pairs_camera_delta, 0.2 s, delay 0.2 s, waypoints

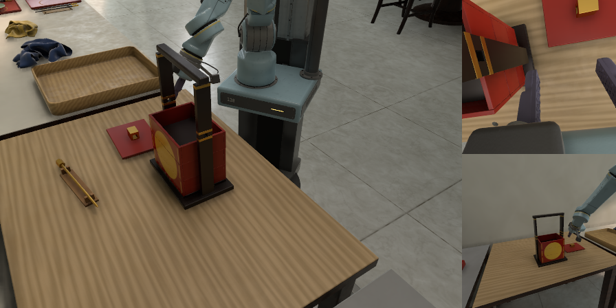R -158 -164 1038, -46 84 28, -52 -52 68, 56. Base. Camera 676, 0 -79 -61

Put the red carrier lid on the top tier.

position x=-34 y=+25 z=+29 rotation rx=-1.5 ry=-0.8 rz=+1.9 | base forward=+0 left=+0 turn_left=+0.0
